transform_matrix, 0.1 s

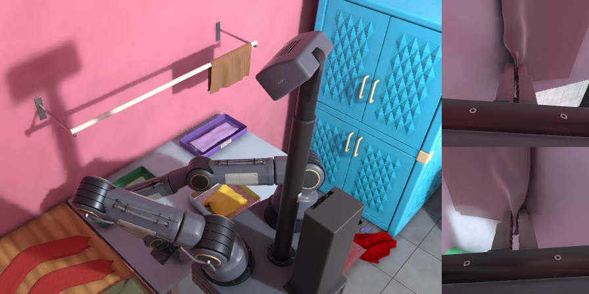R 494 159 24, 1 -41 -91, -1 91 -41, 7. L 299 158 24, 0 -40 -91, 1 -91 40, 3. Base. Camera -486 721 1351, 54 -53 -65, -69 -72 2
right matrix: -1.000 -0.008 0.010 0.494 -0.011 0.911 -0.413 0.159 -0.006 -0.413 -0.911 0.024; gripper: 0.007
left matrix: 1.000 0.006 0.001 0.299 0.006 -0.915 -0.404 0.158 -0.001 0.404 -0.915 0.024; gripper: 0.003
base: 0.000 0.000 0.000

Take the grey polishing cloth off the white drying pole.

right matrix: -1.000 -0.006 0.007 0.494 -0.009 0.910 -0.414 0.162 -0.004 -0.414 -0.910 0.024; gripper: 0.014
left matrix: 1.000 0.006 0.000 0.298 0.006 -0.914 -0.406 0.159 -0.002 0.405 -0.914 0.025; gripper: 0.014
